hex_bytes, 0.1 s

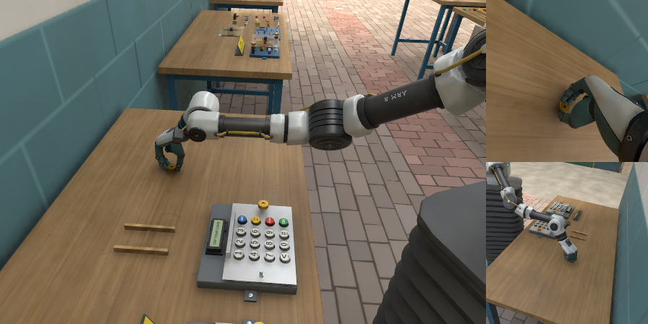R -194 591 816, 0 100 0, -93 0 36, 19, tips 15 27 125, 24 62 126, 6 61 126, -10 40 66, -22 39 60. Base. Camera 608, 1 58 82, 100 -2 0

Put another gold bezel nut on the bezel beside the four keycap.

800800800800800800F7F80C8467E78007E57F38037E47F48008007E280A80D7E6800800800
